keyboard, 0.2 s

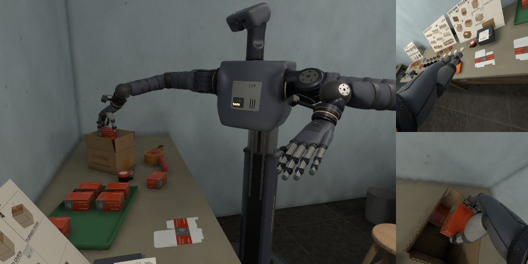R -451 317 1278, 0 100 0, -89 0 45, 78, tips 15 2 125, 21 94 125, 4 95 125, -12 95 122, -28 92 108. L 260 258 611, -4 100 -3, 72 5 69, 29, tips 56 -104 74, 27 -144 97, 5 -153 102, -17 -145 97, -40 -124 84. Base. Camera 1320, 0 25 97, 100 -1 0

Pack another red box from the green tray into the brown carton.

R> d4 f21 s17 x15
